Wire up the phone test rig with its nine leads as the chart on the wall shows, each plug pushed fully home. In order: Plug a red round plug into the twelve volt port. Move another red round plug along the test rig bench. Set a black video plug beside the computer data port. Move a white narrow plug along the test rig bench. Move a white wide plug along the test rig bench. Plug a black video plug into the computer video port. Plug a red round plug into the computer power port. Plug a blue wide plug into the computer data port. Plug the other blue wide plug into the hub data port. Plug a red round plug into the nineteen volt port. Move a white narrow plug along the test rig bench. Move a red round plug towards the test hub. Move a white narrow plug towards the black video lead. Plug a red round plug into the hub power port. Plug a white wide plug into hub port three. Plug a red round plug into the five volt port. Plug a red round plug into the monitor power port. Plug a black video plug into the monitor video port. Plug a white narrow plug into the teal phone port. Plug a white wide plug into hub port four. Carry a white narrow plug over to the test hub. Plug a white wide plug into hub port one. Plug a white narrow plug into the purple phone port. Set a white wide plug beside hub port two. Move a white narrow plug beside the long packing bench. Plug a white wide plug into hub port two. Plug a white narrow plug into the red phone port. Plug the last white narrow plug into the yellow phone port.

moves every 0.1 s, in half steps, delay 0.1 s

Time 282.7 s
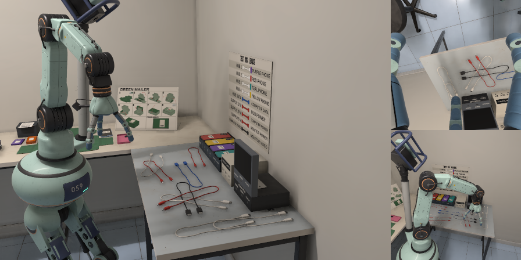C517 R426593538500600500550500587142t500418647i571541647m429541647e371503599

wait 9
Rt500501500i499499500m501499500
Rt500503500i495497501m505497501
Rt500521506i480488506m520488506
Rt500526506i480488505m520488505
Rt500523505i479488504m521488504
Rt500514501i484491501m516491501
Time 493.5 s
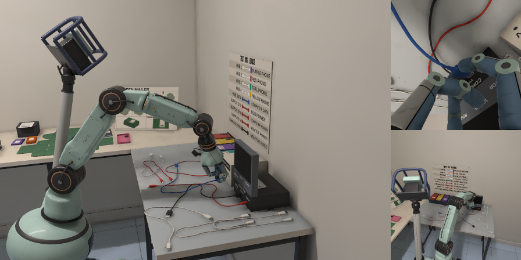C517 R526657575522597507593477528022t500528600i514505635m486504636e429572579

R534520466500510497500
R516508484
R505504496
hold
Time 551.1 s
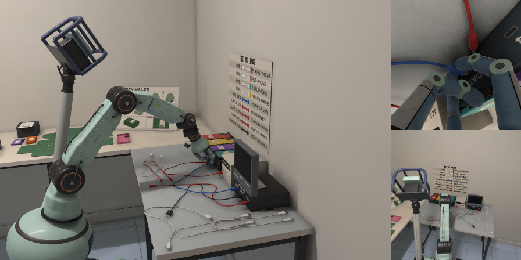C517 R518669659545589508583455531021t500528601i513501638m486501639e426576608

R507496505501500496500
R509496504502500494500
R510498503502500494500
R510500503502500494500
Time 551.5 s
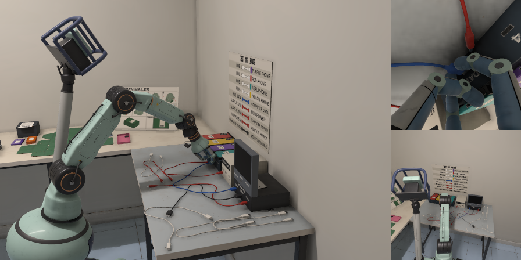C517 R519668659548587509582451531021t500528601i513499638m486499638e426576608

R510500503502500494500
hold
R506502502
hold
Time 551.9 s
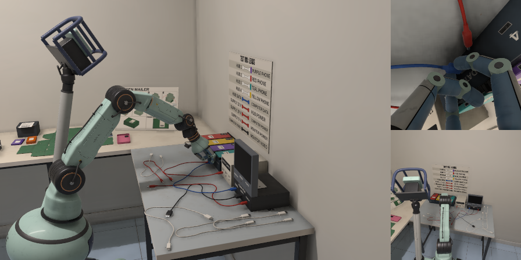C517 R520668659551586509580449531021t500528601i513498638m486499638e426575608

hold
R502502501
R497502500
R498502499
hold
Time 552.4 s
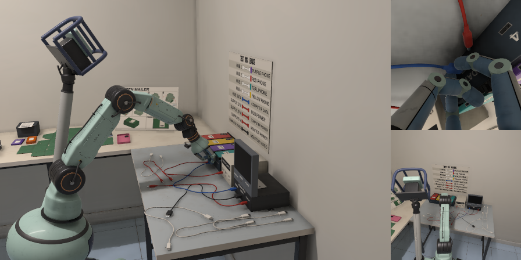C517 R519668659551586510580449531021t500528601i512500638m485500639e425575608

hold
Ri507504500m495504499
Ri507507500m494507498
Rt500500501i506509500m495509499
Ri510510503m491510502
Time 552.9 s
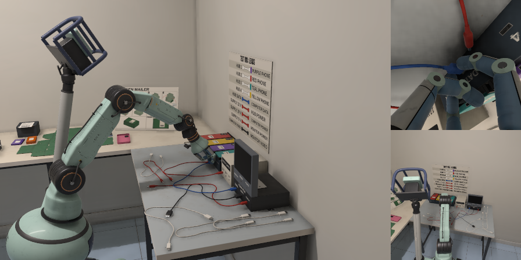C517 R519668659551586510580449531027t500528601i517505638m482505637e425575608

Rt500500501i506506505m496505505
Ri501502504m501502504
Rt500500498i499500503m507500502
Ri499499502m509501502
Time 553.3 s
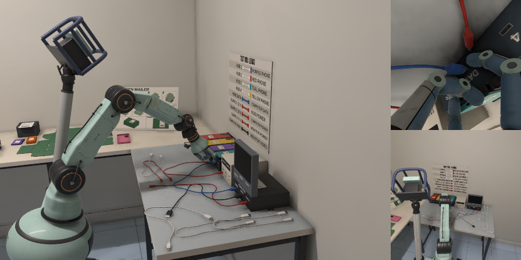C517 R519668659551586509580449531035t500528602i523512643m479509641e425575608

Rm508502502
Rm503503503
Rm494506505
Rt500500501m486508505
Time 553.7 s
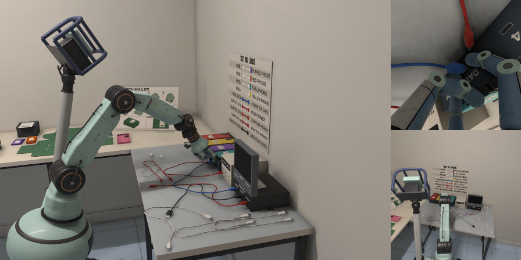C517 R519668659551586509580449531031t500528600i523511644m485509644e425575608

R499500502m485507503
R496500499500502503500t500500502m488504500
R488500496503504507500m491504498
R476498495505506511500m494503497
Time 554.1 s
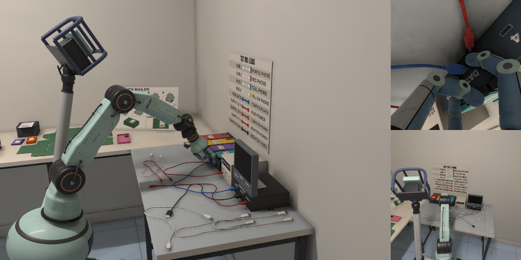C517 R518668659550586509581450529040t500528602i523511644m472513646e425575608

R469498492506508516500i500501501m504500499
R473498493505508513500i499501502m508498501
R484500496503506510500m508498502
R491500499
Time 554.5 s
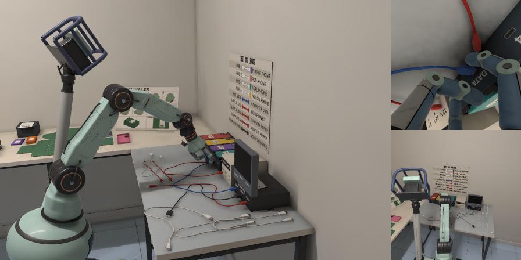C517 R513668658543590510587456523039t500528602i523512646m474513645e423573606

Rm503499501
R498500499
hold
Ri491496500m509496500
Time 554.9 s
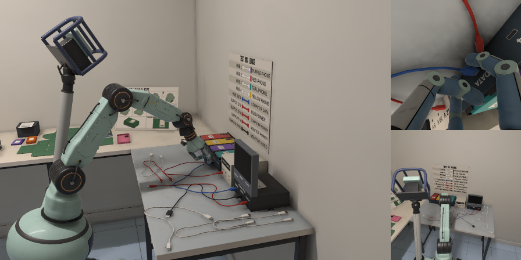C517 R512668658541591510588458522036t500528602i522512646m478512647e423573606

Ri492496501m508496501
Ri491495500m509495500
Ri490494498m511494498
Ri489494497m511494497
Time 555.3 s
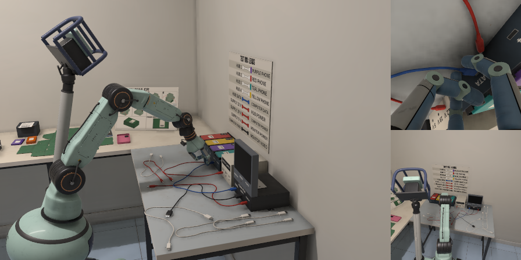C517 R512668658541591510588458522023t500528602i513508647m487508647e423573606

hold
hold
R500500500
Rt500500498
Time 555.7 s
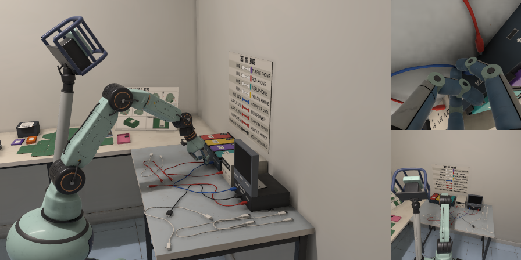C517 R512668658541591510588458522015t500528601i508504646m492505647e423573606

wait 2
R502500501
R504500501t500500501
R507500500
R509500501t500500502
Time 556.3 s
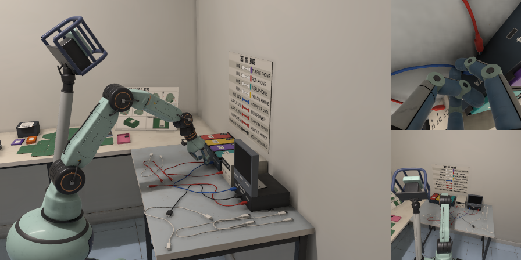C517 R513668658541591510588458523014t500528601i508502646m492503646e423573606

R510500503
R512498504
R512498504t500500498
R513498502
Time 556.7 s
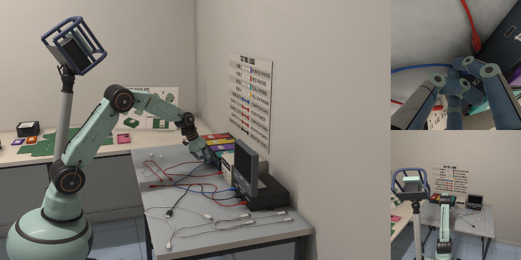C517 R514667658541591510588458522013t500528602i507499645m492499645e425574607

R515498503
R514498505
R514498505i495508500
R516498504t500500501i493512500m507510499
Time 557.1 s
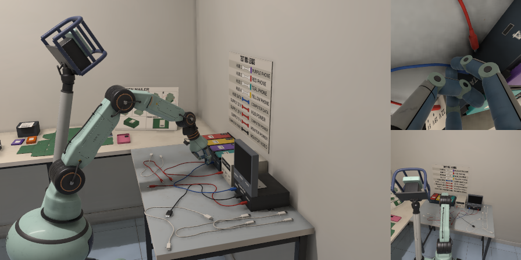C517 R516667658541591510588458523014t500528600i507496643m492496644e425575607

R518500506m508511499
R516500504t500500502i493512500m509511499
R502502501i495513502m507512500
Ri496514503m506513501
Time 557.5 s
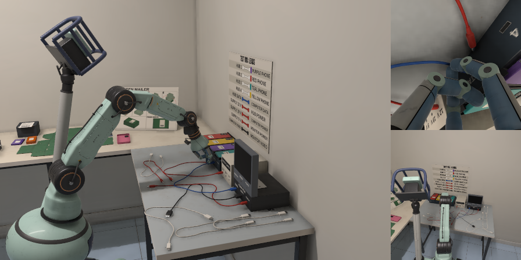C517 R516667658541591510588458522011t500528603i505498644m494498644e426575607

Rt500500498i496515503m506513501
hold
hold
hold
R510500503i508504500m492504500
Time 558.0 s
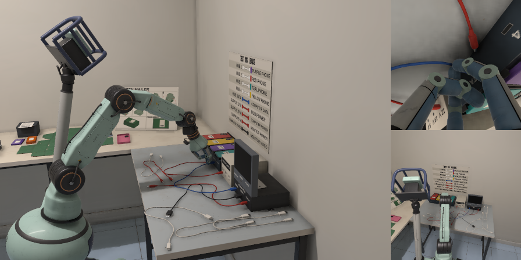C517 R515667658541591510588458522010t500528601i505501645m494501645e425575607

Rt500500501
Ri508505500m492505500
Rt500500502i506508500m494508500
Ri507512502m493511502
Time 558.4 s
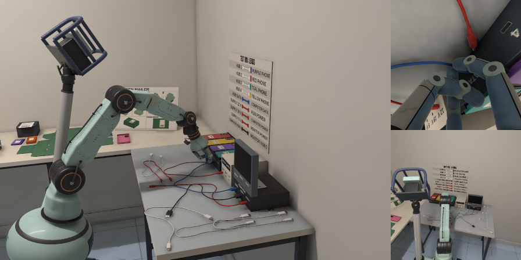C517 R516667658541591510588458522018t500528602i509500641m488502643e426575607

Ri509517505m491514503
Rt500500498i510521507m489511504
Ri510522507m495501503
Ri510522507m500495501
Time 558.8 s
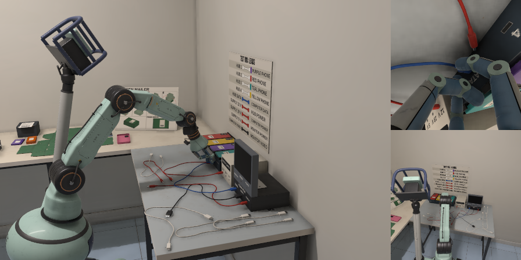C517 R516667658541591510588458523029t500528601i512503641m478515647e425575607

Ri510522506m503493499
Ri509522506m503496499
Rt500500501i504500503m502499500
Ri500488501
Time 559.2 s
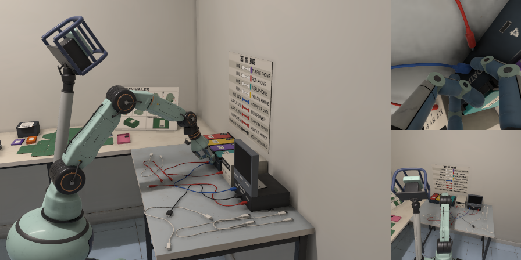C517 R517667658541591510588458522038t500528601i521522647m481509646e426575607

Rt500500502i496481499
R497488500t500477522i507498488m491507488
R491466499t500450531i507505485m491507486
R477452481502514501500m492506489
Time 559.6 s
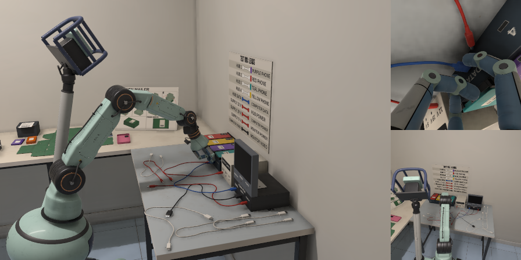C517 R516663658541591510588458522023t500506623i523512638m477513637e424574606

R458450452500536503500i499501494m504499496
R446460432499554504500t500492502i495498498m503498499
R443478422499564504500t500503498i489494496m509495496
R444494420499568504500t500491500i496498500m504497500
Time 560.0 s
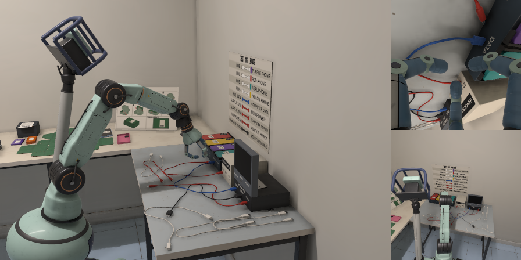C517 R505655645540591496591459490030t500480632i521512632m479512632e415566600

R447500423498570506500t500499500m501499500
R450500425500572507500t500505498i495497497m505497497
R452498423501576506500t500503500i500499500m501500500
R452500426501576506500t500502499i495496498m506497498
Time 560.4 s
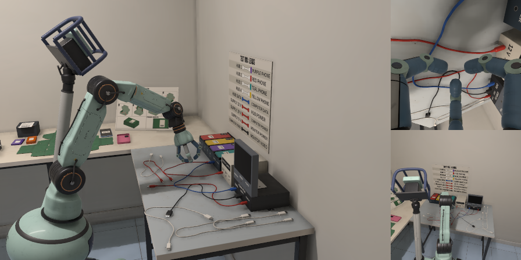C517 R494655628530593478574463444022t500481631i516510630m483509630e410562596

R454500430501574506500t500497501i502501502m498501502
R457500430502576504500t500498501m498501502
R455498429502576504500
R455500429502576504500
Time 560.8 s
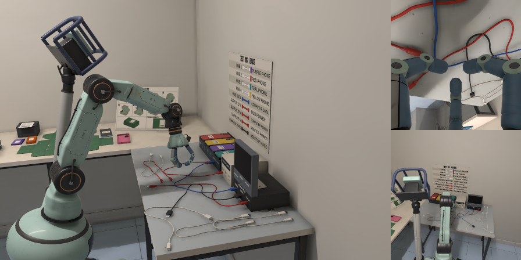C517 R485655615515594469540466415025t500479632i517510632m482510632e408561593

R457500430503576502500
R457498430504576501500
R455498429504576501500
R455498429502574501500
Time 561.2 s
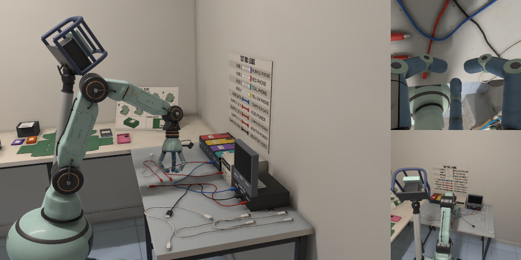C517 R473655597494595471481470407026t500478632i518511632m482510633e403558588

R455498429502572501500
R455498426503572500500
R452498423503572500500
R450498422501570498500
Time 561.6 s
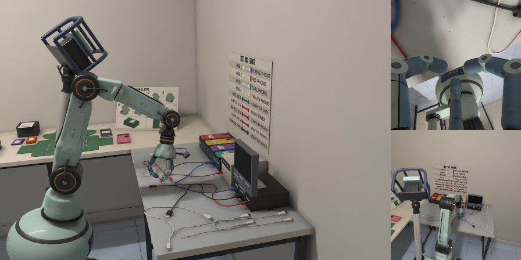C517 R462654582481596481435473429026t500478632i518511632m482510633e397556584

R448498418501570498500
R448498418500566497500
R447498415500560497500
R452498423500550497500
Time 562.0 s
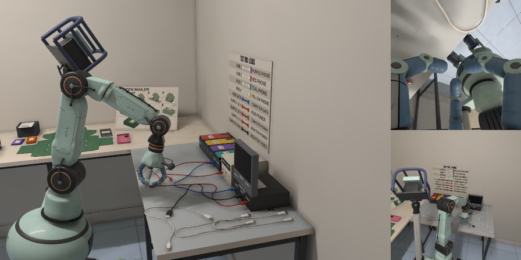C517 R451654564476597493408475470026t500478632i518511632m482510633e390554584

R464498444498534499500
R481500469497518500500
R492500487
hold
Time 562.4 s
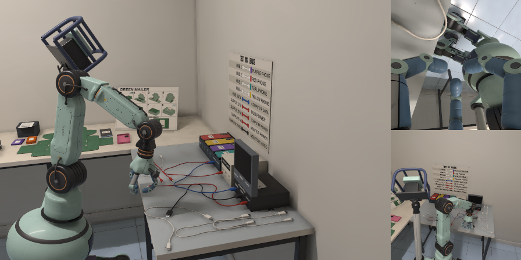C517 R445654556476597497404476487026t500478632i518511632m482510633e388554585

R500500500
hold
B500501500
B502505500
B505511500
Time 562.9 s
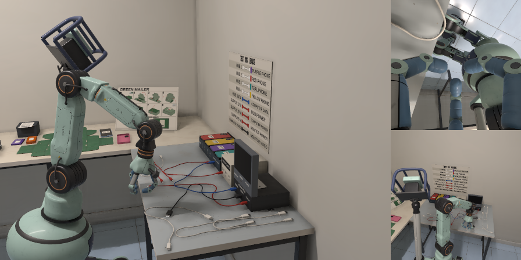C517 R445654556476597497404476486026t500478632i518511632m482510633e388554586

B508517500
B510522500
B512527500
B514530500
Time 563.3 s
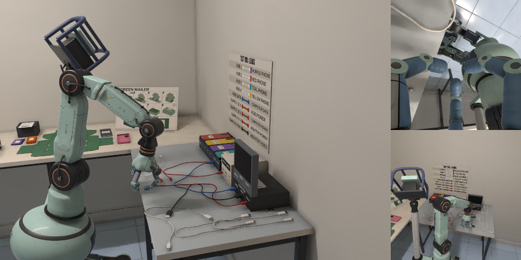C517 R447654565476597497404476486026t500478632i518511632m482510633e390554596

B515533500
B515535499
B516536499
B516535500
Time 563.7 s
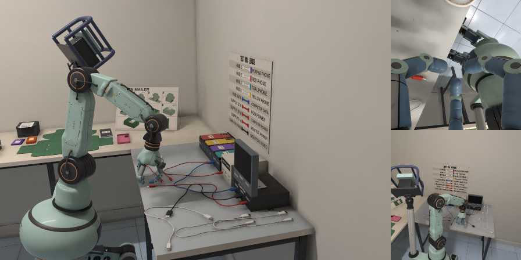C517 R450654581476597497404476486026t500478632i518511632m482510633e393554612

B516535500
B515533500
B513530500
B511526500
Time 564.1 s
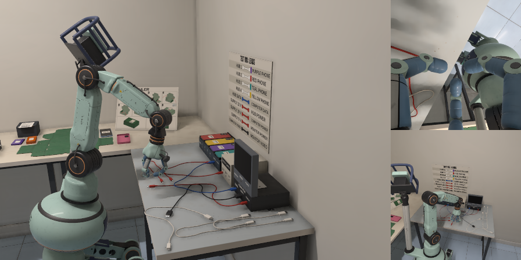C517 R453654597476597497404476486026t500478632i518511632m482510633e395554627

B510521500
B508517500
B505511500
B502505500
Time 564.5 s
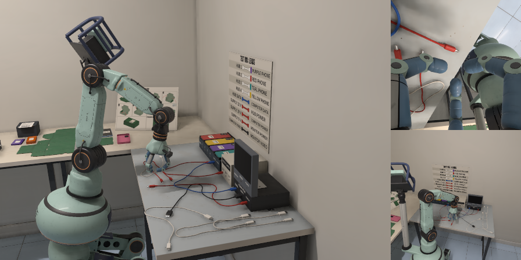C517 R454654606476597496404476486026t500478632i518511632m482510633e397554635

hold
hold
hold
hold
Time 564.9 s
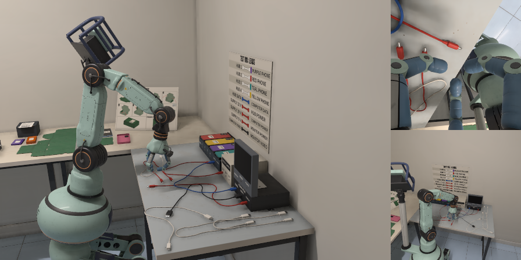C517 R454654607476597497404476486026t500478632i518511632m482510633e397554636

R500518500
R502534501
R502526501
hold
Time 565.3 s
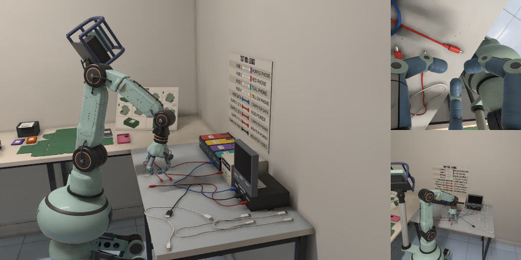C517 R455659607476597497404476486026t500478632i518511632m482510633e400554635

hold
Rt500507503
Rt500508507
Rt500515499
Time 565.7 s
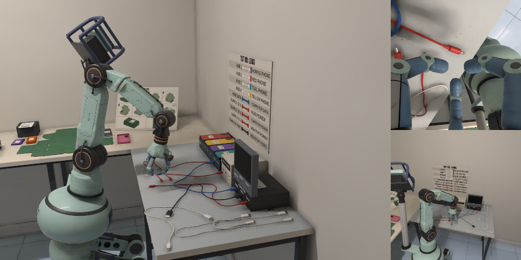C517 R455659607476597497404476486023t500484636i518511632m482510633e399554635

Rt500520489
Rt500520488
Rt500519486
Rt500517485
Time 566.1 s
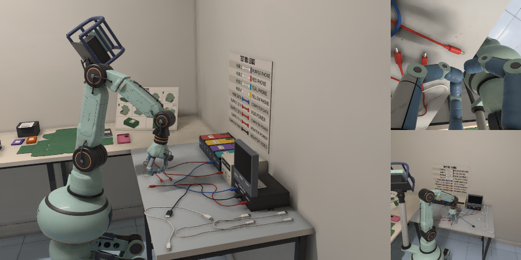C517 R455659607476597497404476486015t500505626i518511632m482510633e399554635

Rt500515483
Rt500514483
Rt500510487
hold
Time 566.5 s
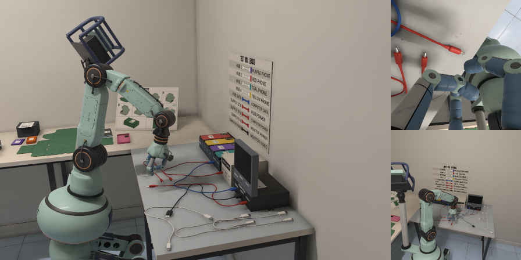C517 R455659607476597497404476486029t500526603i518511632m482510633e399554635

Rt500502497
R500502500
R500510500t500500501
R502520501t500500502
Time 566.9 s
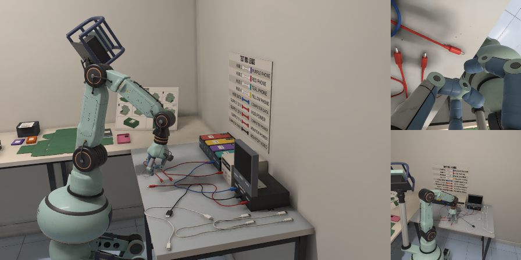C517 R455659607476597497404476486031t500528600i518511632m482510633e400554635

R503534500500498500500
R503546500
R501550498500498500500
R501548498500498500500
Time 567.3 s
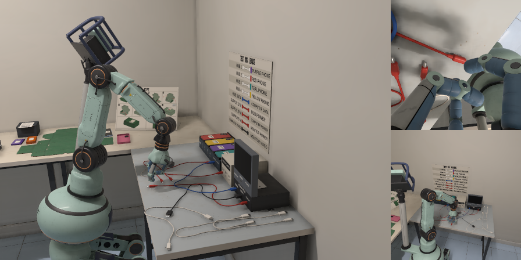C517 R455669607476597496404475485031t500528602i518511632m482510633e406556633

R500536500
R500524500
R500516500
R500510500
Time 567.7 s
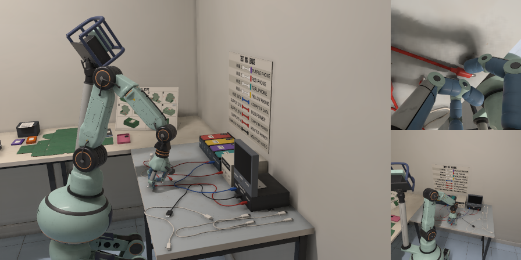C517 R455675607476597496404475484031t500528602i518511632m482510633e410557632

R500504500
R500504500
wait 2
R501500498
R503496500
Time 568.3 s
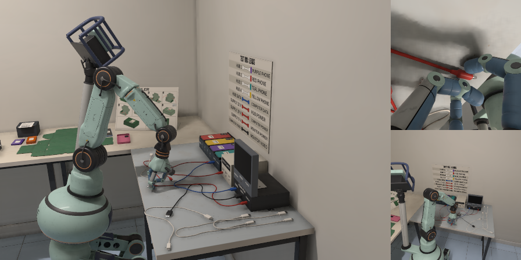C517 R455675607476597496404476484031t500528602i518511632m482511632e410557632

R503496500t500500499
hold
Rt500500501
Rt500500501
